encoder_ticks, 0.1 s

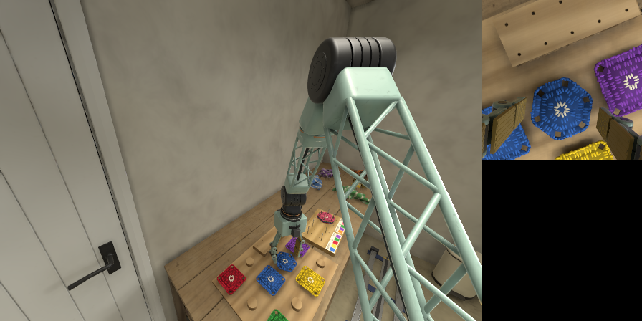R joints 1 36 123 -2 21 -14, 657 -12 68, 0 -1 -100, 25 -97 1, 110. Torso joints 125. Base. Camera 74 210 775, 94 0 -34, 0 -100 0
2058,2459,3450,2031,2284,1891,110,125,0,0,2048

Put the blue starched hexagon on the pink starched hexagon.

2060,2459,3448,2043,2287,1876,110,125,0,0,2048
